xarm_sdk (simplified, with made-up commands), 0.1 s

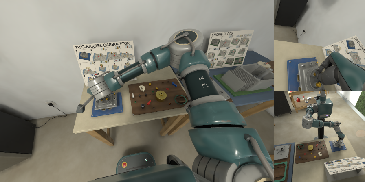R 455 148 103, 14 -8 -99, 70 71 5, 0, tips 13 42 123, 17 48 125, 7 44 65, -10 40 58, -21 40 53. Base. Head -10 52. Camera 122 -17 556, 61 -11 -79, -17 -98 0
arm.set_servo_cartesian([454.9, 147.8, 102.7, 177.3, 9.1, 134.7])
arm.set_gripper_position(0)
arm.move_thumb(12.5, 42.0, 123.3)
arm.move_index(17.1, 47.9, 124.5)
arm.move_middle(6.5, 43.6, 65.5)
arm.move_ring(-9.6, 40.3, 58.3)
arm.move_little(-21.0, 40.0, 53.3)
base.move(0.0, 0.0, 0.0)
head.move(-10.0, 52.0)

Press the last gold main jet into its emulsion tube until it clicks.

arm.set_servo_cartesian([455.6, 147.1, 100.0, 177.9, 8.8, 134.8])
arm.move_thumb(15.5, 43.9, 122.3)
arm.move_index(17.1, 48.4, 123.5)
arm.move_middle(6.5, 43.5, 69.0)
arm.move_ring(-9.6, 40.1, 59.8)
arm.move_little(-21.0, 39.5, 54.8)
base.move(0.1, 0.0, 0.0)
